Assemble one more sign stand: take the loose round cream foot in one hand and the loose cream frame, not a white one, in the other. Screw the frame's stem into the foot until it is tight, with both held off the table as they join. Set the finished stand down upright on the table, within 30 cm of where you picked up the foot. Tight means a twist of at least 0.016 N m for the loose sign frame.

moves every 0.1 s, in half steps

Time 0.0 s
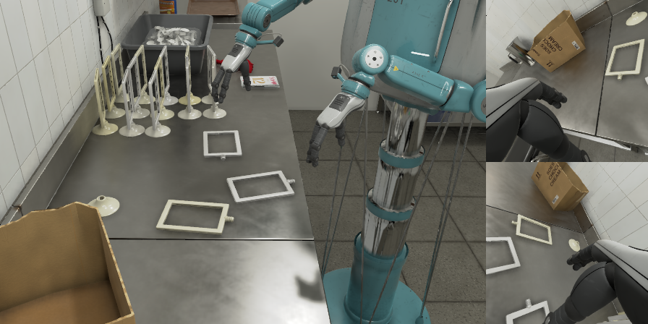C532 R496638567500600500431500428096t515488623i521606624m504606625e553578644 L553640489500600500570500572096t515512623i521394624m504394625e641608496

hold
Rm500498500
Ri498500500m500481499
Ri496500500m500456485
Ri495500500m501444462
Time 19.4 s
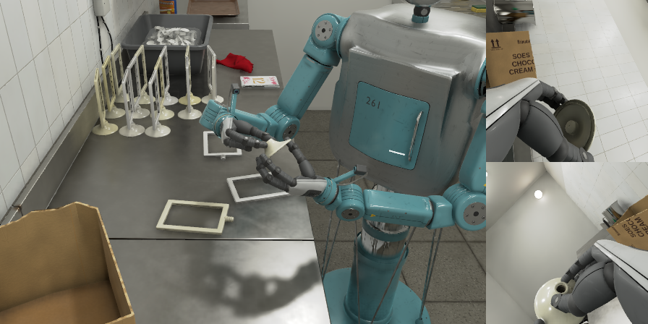C532 R516629478587500452452487413011t515528625i515564626m506545563e531664569 L522632474439436546561498579080t515500625i521404626m504406625e636668475

Rt500499500i500501500
Rt500498500i500501500
Rt500498500i500502500
Rt500498500i500502500
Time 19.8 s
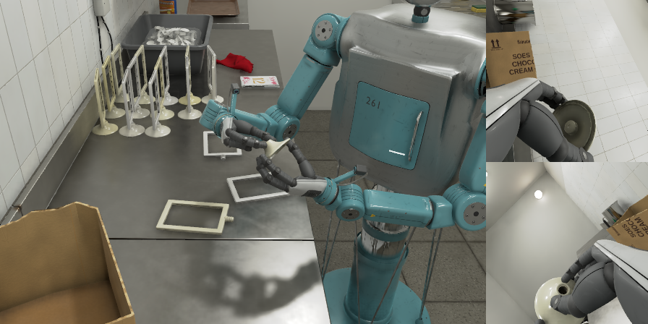C532 R516629478587500452452487413015t515526624i515567626m506545563e531664569 L522633474438436546561498579079t515500625i521404626m504407625e636668475

Rt500494500i500506500m500500502
Rt500495500m500499506
Rm500500506
Rt501499500m500500506
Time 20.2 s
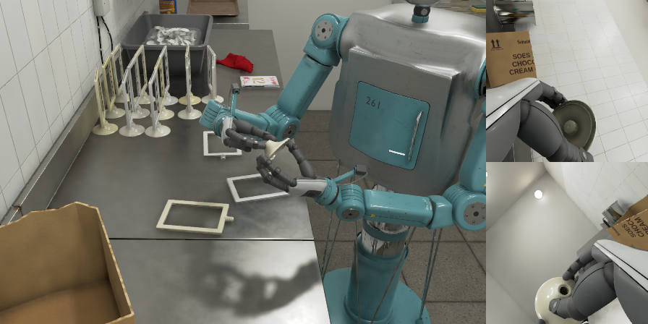C532 R516629478587500452452487413021t514521624i515572626m506544568e531664569 L522633474438436546561498579079t515500625i521404626m504408625e636668475

Rm500500506
Rm500500502
R496496502t500498500i500502500m500500502
R480482513t500492500i500508500m500500502
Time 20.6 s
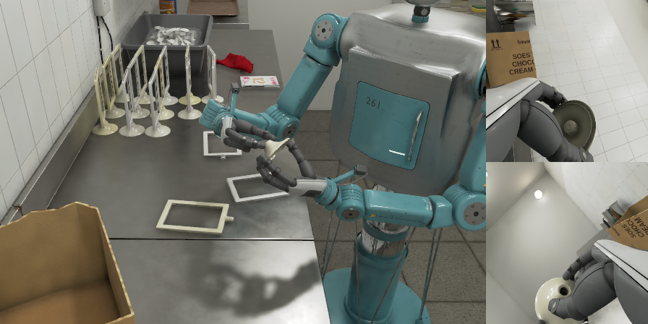C532 R515628478588500452452487413023t515520624i515573626m507544572e531664569 L522633474438436546561498579079t515500625i521404626m504408625e636668475

R465466525t500488500i500512500m500500502
R461460530t500490500
R465464527
R479478515
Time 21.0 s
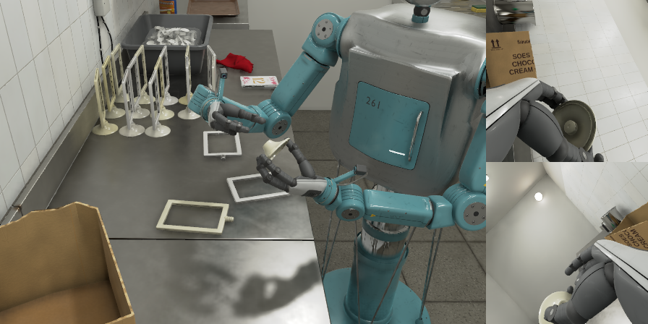C532 R508620484587500451452487413039t515510625i515584626m506544574e525660570 L522633474438436546561498579079t515500625i521404626m504408625e636668475

R494492504
hold
hold
hold
R500500500t500497500i501504500m499500505
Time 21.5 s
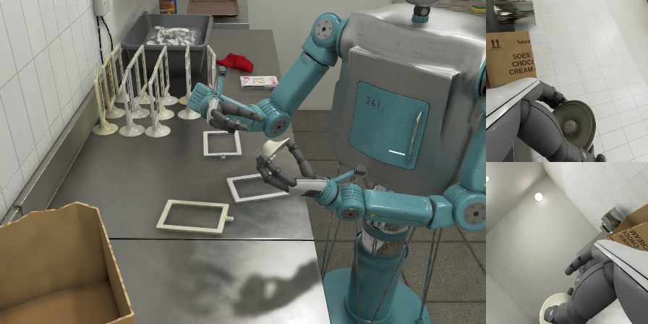C532 R507620484587500452452487413040t515509625i515585626m506544574e524660571 L522633474438436546561498579079t515500625i521404626m504408625e636668475

Rt500490500i504511500m499502523
Rt500483500i506516500m498525544
Rt500482498i506514499m500557544 Lt502486501m500502500
Ri505509499m501559528
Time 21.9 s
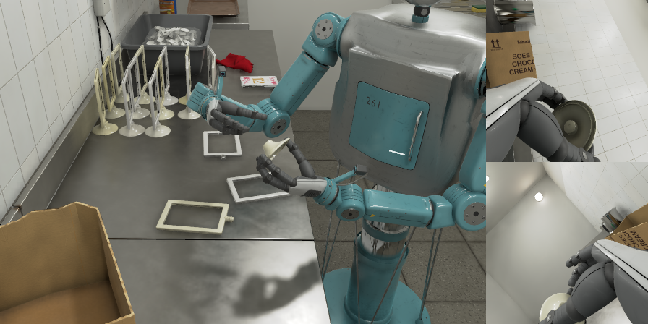C532 R507620484587500452452487413074t515493625i521600626m504565617e524660571 L522633474438436546561498579079t515500625i521404626m504408625e636668475

Ri503506499m502535508
Rm501516500
hold
Rt500499500
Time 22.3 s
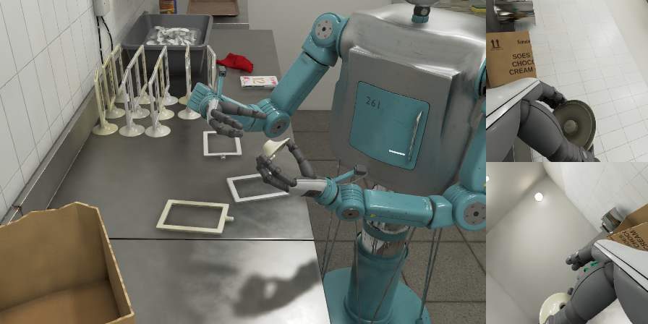C532 R507620484587500452452487413096t515488623i523605625m506605626e524660571 L522633474438436546561498579079t516499625i521404625m504408625e636668475

R496502500502498502500t500509502i500496501m500497500 L502500498
R484506501507498514500t500515502i500491501m500490500 L510506492498500498500
R472510499511496528500t500516501i500489500m500489499 L517514485496498496500
R462514500515494537500t500512500m500489499 L523518481496498494500
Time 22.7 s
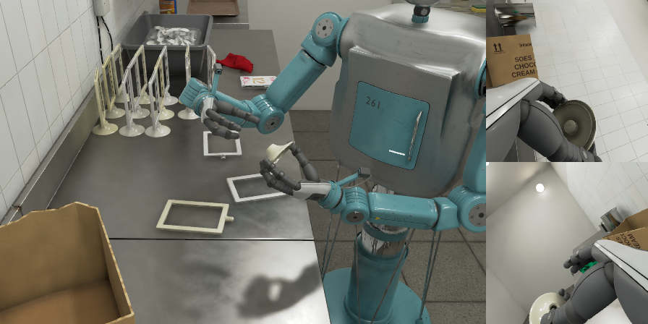C532 R503622484588515454456485411076t515503625i523593626m506596625e519657570 L525634472437438547561498579079t516499625i521404625m504408625e639668474

R456518500518494543500t500510500i501492499m500488500 L527518479494498494500
R454524500518494545500t500513500i501489500m500488500 L531522477494498492500
R454530498518494545500t500514500i500488500m500488500 L533522475494498492500t500487500i500510501
R458536496518494545500t500512500i500488500m500488500 L533524475494498492500
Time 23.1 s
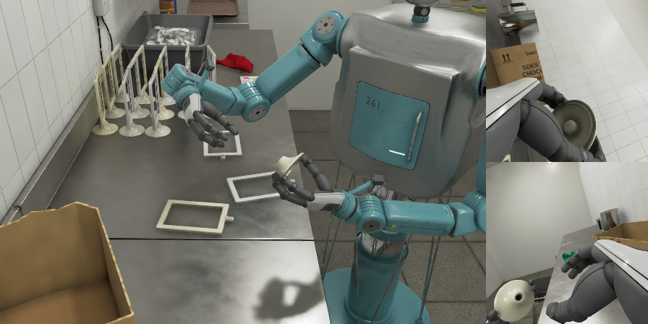C532 R493629484579548462466484407049t515517625i524581625m506581625e508646569 L531639467433444549559499580079t516499625i521404625m504408625e646668470

R462542496518494547500t500509500i500488500m500488500 L531524475494498492500
R464550493518494547500t500498500i500499500m500499500 L531522475494498492500
R466558491520494547500t500503499i500498500m500498500 L529520477494498494500
R468568489520496547500t500501500i500497500m500497500 L527520479494498494500
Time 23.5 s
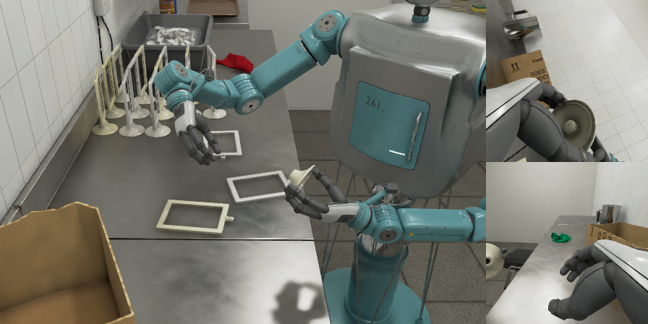C532 R485642483559576474475487404039t515521624i524576626m506575625e503640568 L537644462429450550558499581079t515499624i521404625m504408625e654667466

R472576489518496545500t500504500 L527520479494498494500
R475582487518494545500i500495500m500495500 L525518481494498494500
R477586485518494545500t500504499m500498499 L523516481496498494500e526494493
R479588485516494543500t501509498i499495499m500496499 L521514483496498494500e524496493
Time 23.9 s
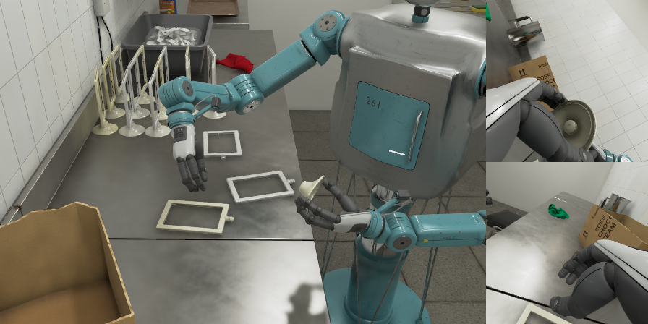C532 R479658481535593486482492402031t515524624i524570625m506570625e503639566 L542648459427455551557500582079t515499624i521404625m504408625e660665463

R483588487516494539500t500502500i500498500m500499500 L519514485496500496500e522494491
R486580489513496535500t500498501i501500500 L519514485496500496500e520492489
R488570488511496532500i500502500 L517512485496498496500
R490560492509496526500i500501500 L516510487498498496500
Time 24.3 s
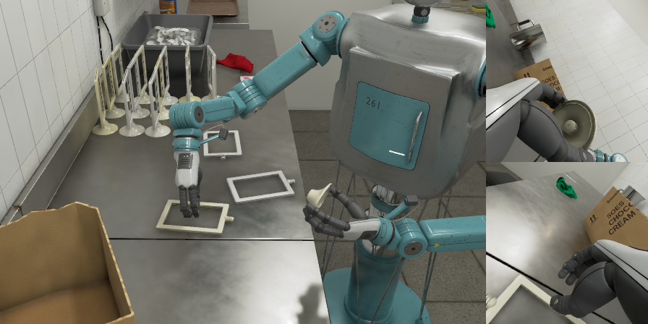C532 R475677479508600497488498401028t515526625i524569625m506569625e506642565 L547651455425459551556501583079t515499624i521404625m504408625e665664461

R492548492507498520500 L514510489498500498500
R496526496504500512500t500499500 L508506494498500498500
hold
hold
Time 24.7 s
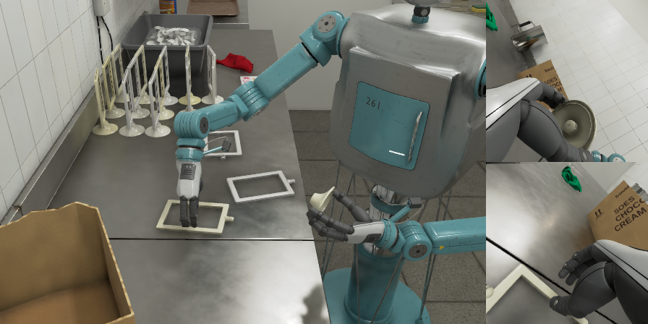C532 R474681478500600500488500401029t515525625i524569625m506569625e507644564 L548652454424461552556501583079t515499624i521404625m504408625e667663460

hold
R498516500t500502500
R496530500t500501500i500499500m501499500
R496534500
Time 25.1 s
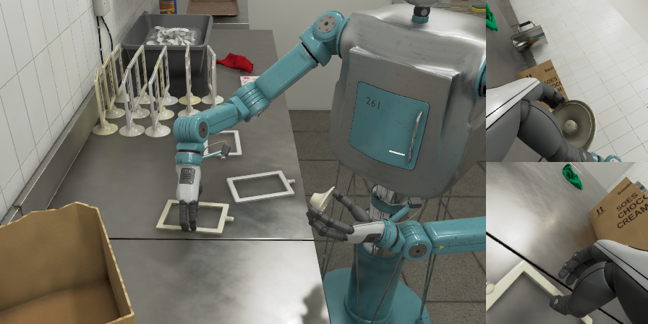C532 R473685478500600500488500401028t515526625i524569625m506569625e508644564 L548652454424461552556501583079t515499624i521404625m504408625e667663460

R496528500
R498524500
R500518500
R500510500
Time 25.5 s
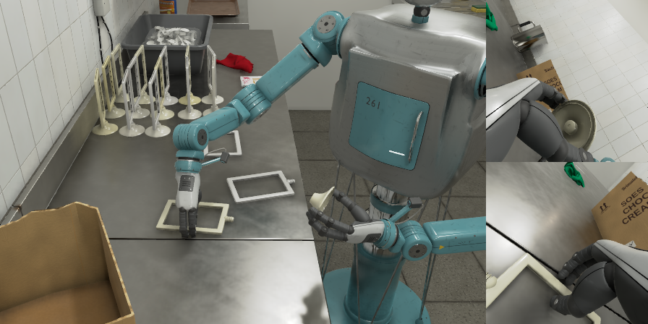C532 R473690478500600500488500401027t515526625i524568625m507568625e509645564 L548652454424461552556501583079t515499624i521404625m504408625e667663460

hold
Rt500503500i500498500m500498500
Rt500505500i500495500m500496500
Rm500496500
Rt500506500i500495500m500496500 Lt502487501i499509501
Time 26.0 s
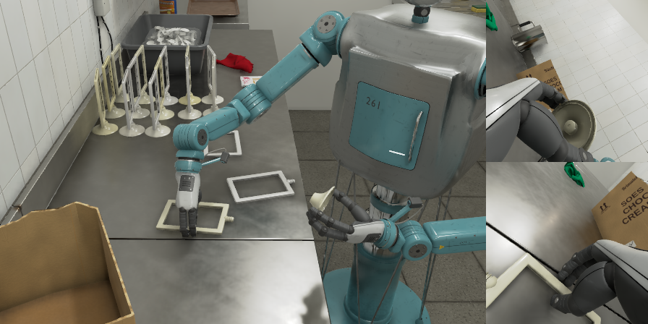C532 R473690478500600500488500401023t515527625i524565625m507565625e509645564 L548652454424461552556501583079t515499624i521404625m504408625e667663460

Rt500506499i500495500m500496500
Rt500506499i500495500m500496500
Rt500506500i500495500m500495500
Ri500495500m500495500
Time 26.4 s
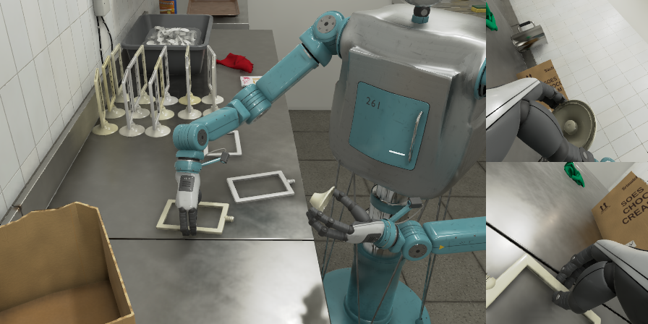C532 R472690478500600500488500401012t515533624i524560626m507560625e509645564 L548652454424461552556501583079t516499624i521404625m504408625e667663460

Rt500499500i500500499m500495500
Rt501506498i499497499m499498499
Rt501513495i498494497m499496497
Rt502519493i498491497m499494496
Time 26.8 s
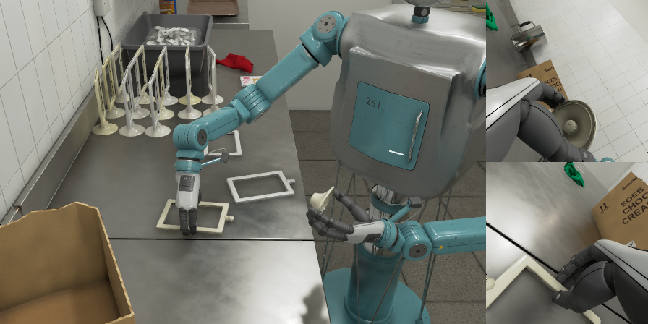C532 R473690478500600500488500401010t515534624i523558625m506559625e509645564 L548652454424461552556501583079t516499624i521404625m504408625e667663460

hold
Rm500493497
Rt501516495 Lt500487501
hold
hold
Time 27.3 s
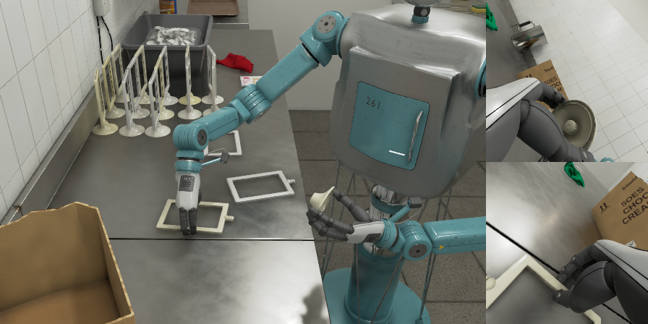C532 R473690478500600500488500401009t515534624i523558625m507559625e509645564 L548652454424461552556501583079t516499625i521404625m504408625e667663460

R500478500
R502452500500502502500
R510426496496504504500
R522414493492506508500
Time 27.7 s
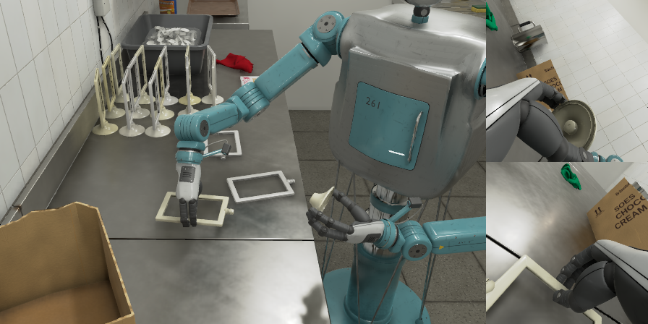C532 R473681478499600499487499401009t515534624i523558625m507559625e507644565 L548652454424461552556501583079t516499625i521404625m504408625e667663460

R536406491486510513500
R550406488483514517500
R557408486481516519500
R561410484481518521500
